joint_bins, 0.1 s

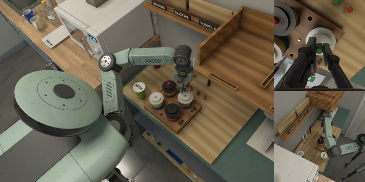R joints -58 109 71 113 66 99 89, 638 -24 189, 1 1 -100, 51 -86 0, 14. Torso joints 600. Base. Camera 153 -484 1128, 27 55 -79, 72 -66 -21

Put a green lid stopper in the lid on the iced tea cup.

128 127 128 130 129 127 127 16 128 128 128 128
